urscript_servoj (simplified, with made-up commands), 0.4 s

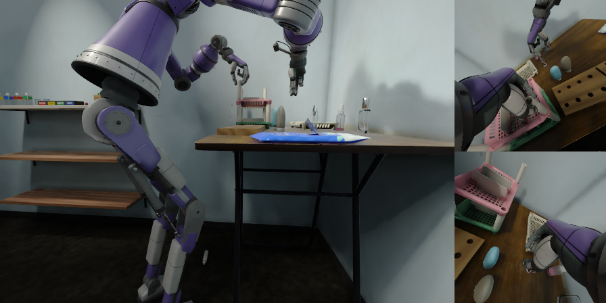R joints 63 58 -39 109 63 -64 8, 517 -232 917, 0 0 -100, 87 50 0, 24, tips 15 27 124, 24 66 125, 7 66 125, -10 40 66. L joints 71 30 -43 127 51 -92 20, 435 26 982, 0 0 -100, -68 73 0, 14, tips 14 -31 124, 24 -60 125, 6 -61 125, -10 -43 56. Torso joints 436. Base. Camera -280 -763 806, 62 77 -16, 78 -63 0
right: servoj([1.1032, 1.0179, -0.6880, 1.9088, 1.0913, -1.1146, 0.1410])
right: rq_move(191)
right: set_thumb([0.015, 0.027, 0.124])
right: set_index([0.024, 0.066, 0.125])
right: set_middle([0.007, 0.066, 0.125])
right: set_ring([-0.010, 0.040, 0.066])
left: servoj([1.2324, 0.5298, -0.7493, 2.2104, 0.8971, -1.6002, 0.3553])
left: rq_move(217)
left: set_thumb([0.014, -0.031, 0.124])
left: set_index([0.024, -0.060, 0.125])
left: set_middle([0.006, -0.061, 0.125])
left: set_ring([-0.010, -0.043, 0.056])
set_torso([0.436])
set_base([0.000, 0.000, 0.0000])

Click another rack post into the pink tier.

right: set_index([0.024, 0.067, 0.125])
left: servoj([1.2110, 0.5383, -0.7554, 2.2096, 0.8818, -1.5797, 0.3458])
left: rq_move(255)
left: set_thumb([0.015, -0.050, 0.118])
left: set_index([0.022, -0.052, 0.122])
left: set_middle([0.006, -0.049, 0.119])
left: set_ring([-0.010, -0.042, 0.056])
set_base([0.000, 0.000, -0.0001])
